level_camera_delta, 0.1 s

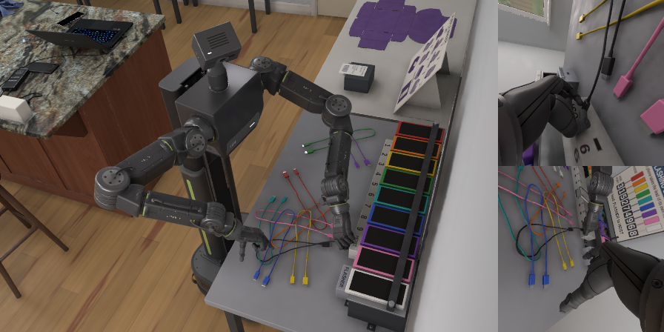R -115 1232 839, 12 94 -32, 94 0 33, 61, tips 13 -11 103, 13 89 104, 5 37 62, -9 34 56, -18 33 50. L 182 1345 923, 50 83 -25, 43 2 90, 4, tips 14 -27 90, 16 -49 92, 5 -38 52, -9 -36 47, -19 -36 42. Base. Camera 1370, -8 71 70, 99 11 0

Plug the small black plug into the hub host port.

R500500500500500500499t500500500i501500500m500500500r500500501l501500500 L492503504500499500505t500504500i499495500m500500500r500500500l500500500 B500500500
